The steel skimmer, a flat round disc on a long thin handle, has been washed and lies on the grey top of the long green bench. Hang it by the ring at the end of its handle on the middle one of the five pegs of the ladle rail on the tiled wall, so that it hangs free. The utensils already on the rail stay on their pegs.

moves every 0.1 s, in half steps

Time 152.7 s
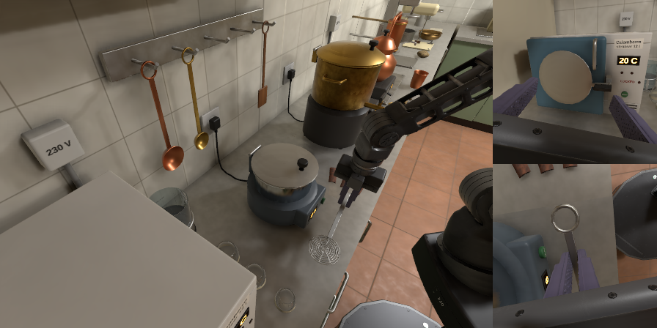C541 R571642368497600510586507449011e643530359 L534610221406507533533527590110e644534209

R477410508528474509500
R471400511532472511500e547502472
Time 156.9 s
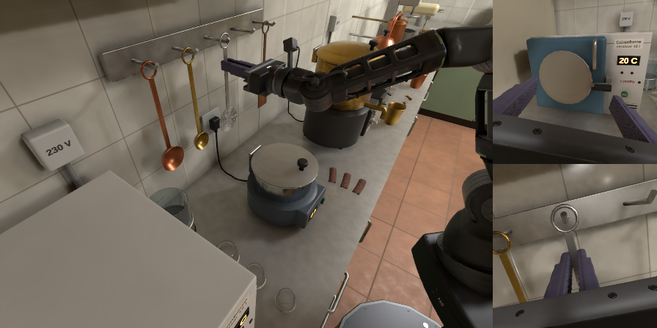C541 R485561420422500563563500578011e618535369 L534610221406507533533527590110e644534209

R484508515
R490508510
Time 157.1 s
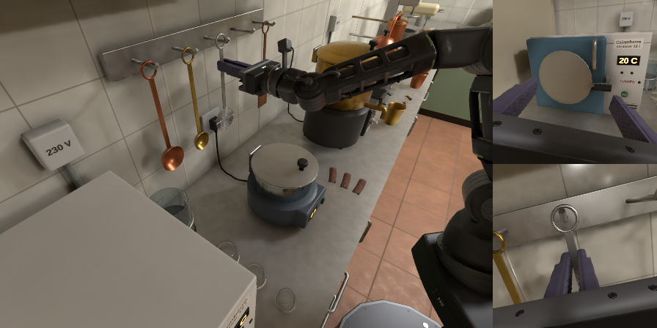C541 R483562422422500563563500578011e615537371 L534610221406507533533527590110e644534209

R496506504
R499506501
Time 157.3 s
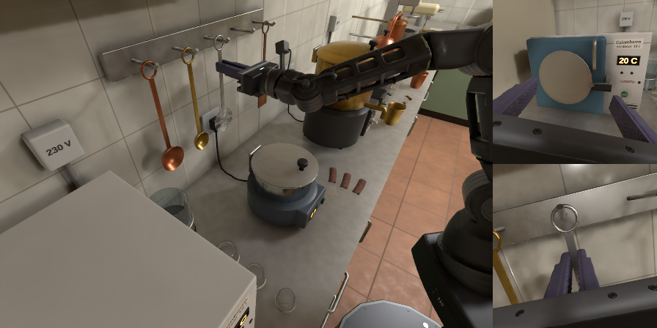C541 R481564423422500563563500578011e614537371 L534609221406507533533527590110e644534209

hold
hold
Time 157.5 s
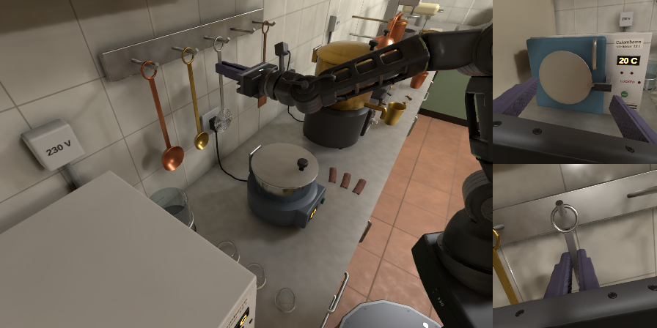C541 R481564423422500563563500578011e614538372 L534610221406507533533527590110e644534209

hold
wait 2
R503496497
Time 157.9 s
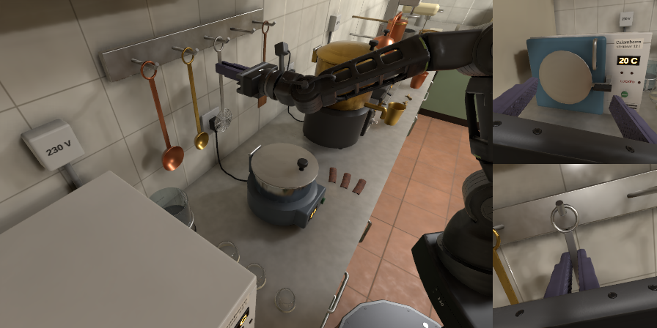C541 R481564423422500563563500578011e614538372 L534610221406507533533527590110e644534209

hold
hold
hold
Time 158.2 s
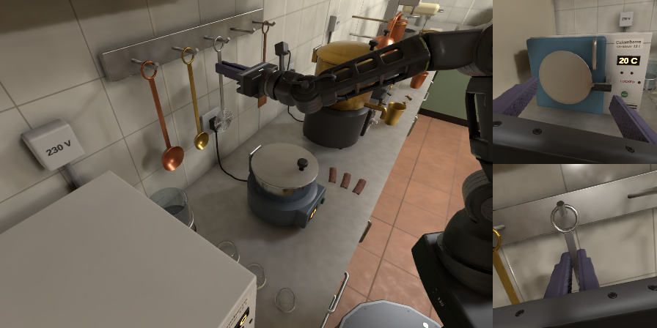C541 R481564422422500563563500578011e614538371 L534610221406507533533527590110e644534209

hold
R503498500500500500521
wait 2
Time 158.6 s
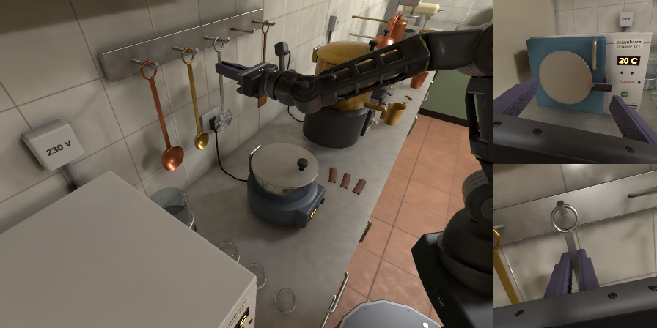C541 R481564422422500563563500578012e614538371 L534610221406507533533527590110e644534209

hold
hold
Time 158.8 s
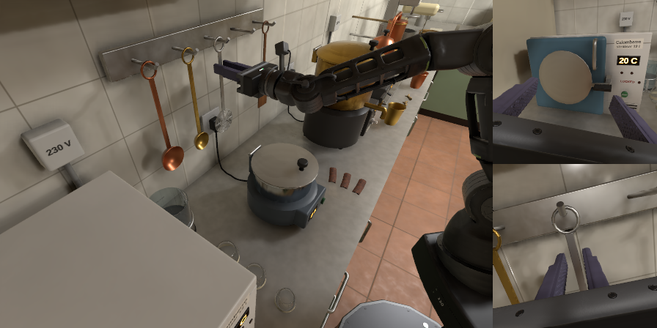C541 R481564422422500563563500578030e614537371 L534610221406507533533527590110e644534209

hold
hold
hold
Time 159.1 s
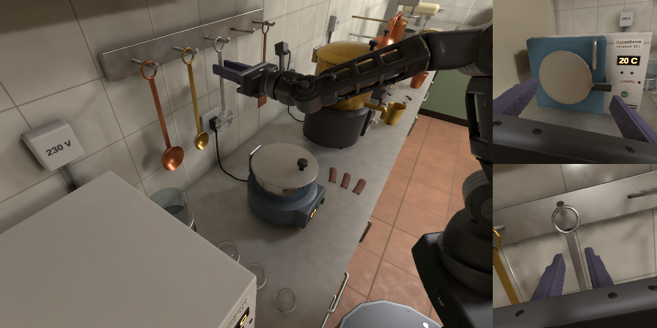C541 R481564422422500563563500578032e614538371 L534610221406507533533527590110e644534209

R507498496500500500540
R517498489500500500540
